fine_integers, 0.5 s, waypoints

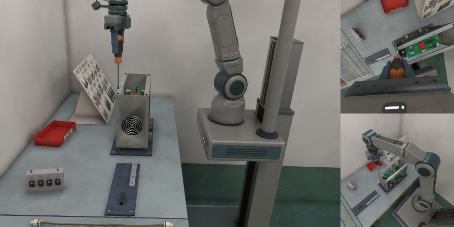R 522 110 422, 0 0 -100, -33 -94 0, 31. Base. Camera 388 1250 639, -6 -92 -38, -100 4 6
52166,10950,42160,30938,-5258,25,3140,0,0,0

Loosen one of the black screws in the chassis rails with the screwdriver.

52096,10946,42193,24470,-19637,-16,2181,0,0,-3
